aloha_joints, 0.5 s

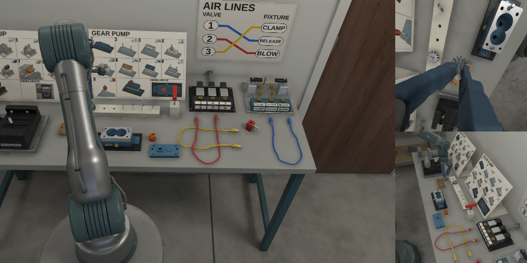R joints -32 34 94 0 51 -75, 523 313 1003, 0 1 -100, -95 -30 0, 11. Torso joints 214. Camera -329 -312 1928, 66 14 -73, 27 -96 6
[-0.564, 0.596, 1.642, 0.006, 0.896, -1.314, 0.12, 0.214]

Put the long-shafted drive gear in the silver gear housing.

[-0.440, 0.435, 1.969, 0.001, 0.741, -1.435, 0.00, 0.214]
